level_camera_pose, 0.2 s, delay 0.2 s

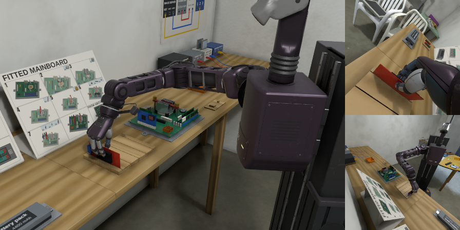R -193 590 931, 4 100 7, -55 8 -83, 7, tips 13 28 104, 20 46 106, 6 47 105, -9 34 53, -18 33 48. Base. Camera 651, 2 43 90, 100 -5 0
R452648483504600507445508417007t500500500i500500500m500500500r500500500l500500500 B500500500

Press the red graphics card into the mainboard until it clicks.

R452645483504600507445508417000t501509497i498493497m499496498r500500498l500500498
